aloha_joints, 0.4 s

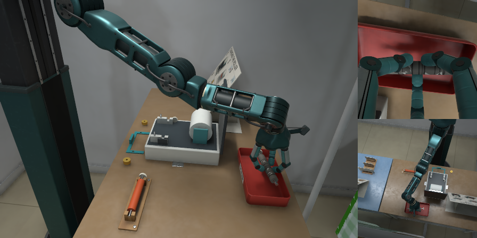R joints 16 57 32 44 -83 85, 673 -84 848, 13 3 -99, -29 -96 -7, 21, tips 0 -16 149, 13 8 149, -22 13 152. Torso joints 640. Base. Camera 473 -718 1353, -12 86 -50, 99 15 2
[0.285, 0.986, 0.553, 0.773, -1.452, 1.476, 0.14, 0.000, -0.016, 0.149, 0.013, 0.008, 0.149, -0.022, 0.013, 0.152, 0.640, 0.000, 0.000, 0.000]

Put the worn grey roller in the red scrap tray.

[0.286, 0.971, 0.615, 0.770, -1.487, 1.508, 0.04, 0.000, -0.013, 0.148, 0.005, 0.003, 0.145, -0.006, 0.003, 0.145, 0.615, 0.000, 0.000, 0.000]
